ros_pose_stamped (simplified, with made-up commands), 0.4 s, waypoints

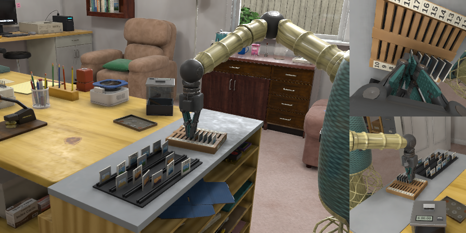R 659 -35 59, -4 0 -100, -100 -9 4, 2. Camera 123 1116 550, 44 -84 -32, -88 -48 3
pose: {position: {x: 0.6593, y: -0.0346, z: 0.0589}, orientation: {x: 0.738, y: -0.674, z: -0.013, w: 0.015}}
gripper: {position: 0.0019}

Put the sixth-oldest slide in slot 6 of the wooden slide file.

pose: {position: {x: 0.6594, y: -0.0340, z: 0.0615}, orientation: {x: 0.739, y: -0.674, z: -0.013, w: 0.015}}
gripper: {position: 0.0149}
